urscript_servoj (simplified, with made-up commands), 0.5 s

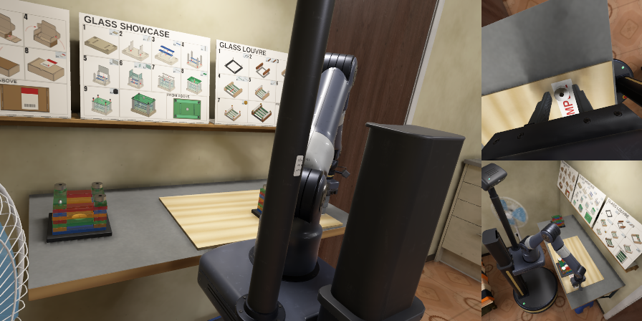R joints 55 48 84 0 47 -144, 336 -394 28, 0 -1 -100, -100 1 -1, 43. Torso joints 526. Base. Camera -428 488 463, 80 -54 -26, -52 -84 14
servoj([0.9605, 0.8313, 1.4746, 0.0004, 0.8265, -2.5172])
rq_move(155)
set_torso([0.526])
set_base([0.000, 0.000, 0.0000])

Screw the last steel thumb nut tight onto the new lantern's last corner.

servoj([0.9595, 0.8359, 1.4752, 0.0005, 0.8209, -2.5163])
rq_move(213)
set_base([0.000, 0.000, -0.0004])
